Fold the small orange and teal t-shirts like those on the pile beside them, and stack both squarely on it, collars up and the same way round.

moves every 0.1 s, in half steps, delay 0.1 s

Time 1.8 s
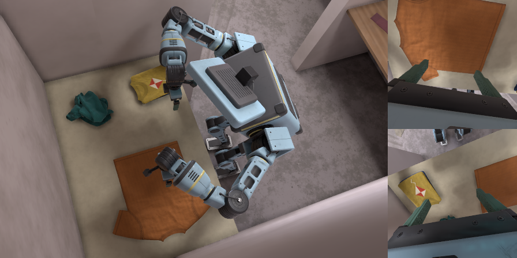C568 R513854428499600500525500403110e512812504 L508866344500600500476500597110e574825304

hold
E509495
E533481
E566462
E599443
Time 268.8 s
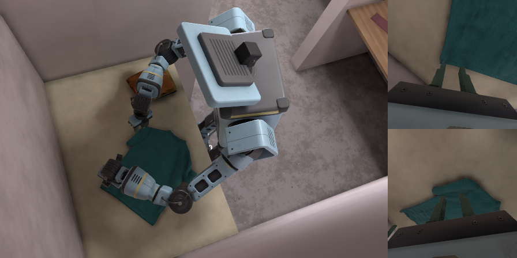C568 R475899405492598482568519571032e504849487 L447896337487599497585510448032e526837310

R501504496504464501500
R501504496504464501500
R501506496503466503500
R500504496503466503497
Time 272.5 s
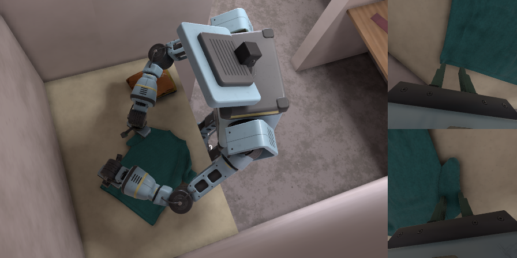C568 R476914403500600500418500557026e498841475 L447896337487599497585510448032e526837310

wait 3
R500502500500500500503
R500504500
R500506500
R500506500500500500497
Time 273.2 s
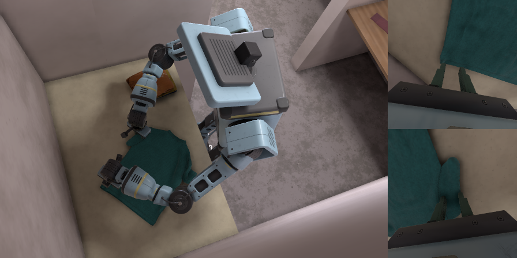C568 R476915403500600500418500557029e499841474 L447896337487599497585510448032e526837310

R500506500
R500508500
R500508500
hold
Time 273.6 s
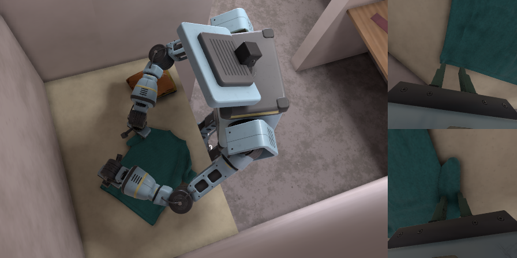C568 R476916403500600500417500556026e499841474 L447896337487599497585510448032e526837310

R501506498500500500496
hold
R503506499500500500493
R503506497
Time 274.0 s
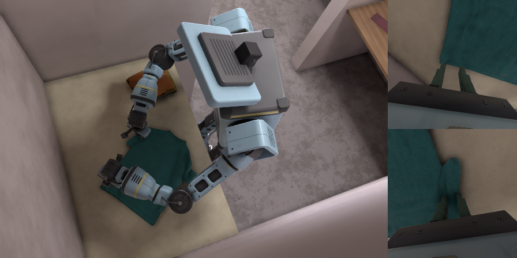C568 R476916403500600500417500556016e499841474 L447896337487599497585510448032e526837310

R503506499499500502495
R505506498
R505506498500500500496
R505506498
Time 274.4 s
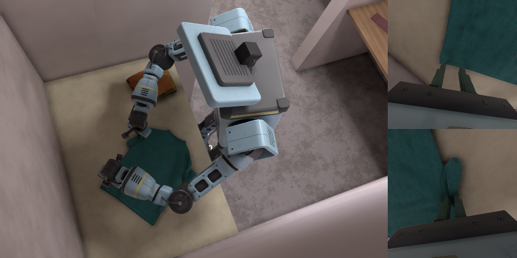C568 R477916402500600499417500556005e499841474 L447896337487599497585510448032e526837310

R505506498
hold
R505504498
hold
